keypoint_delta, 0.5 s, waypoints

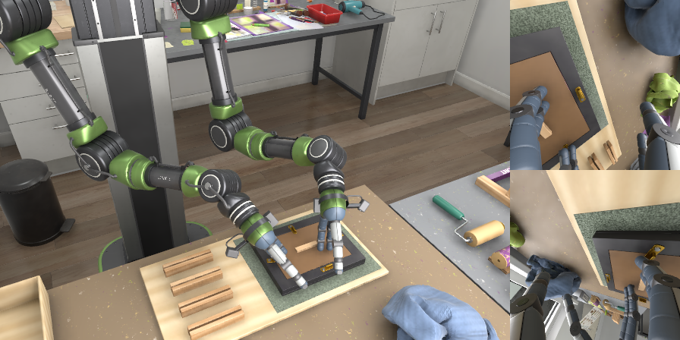R 85 726 619, 61 78 -16, -25 39 89, 126, tips 0 -75 145, 12 66 149, -12 74 147. L 184 727 653, 2 87 -48, 2 -49 -87, 126, tips 0 75 145, 12 -75 146, -12 -74 147. Base. Camera 809, 1 60 80, 100 -1 0

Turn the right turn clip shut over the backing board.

R500503511500501501502499502t500500500i500519492m500500500 L498520505498487493500501485i500505502m500489494 B500500500
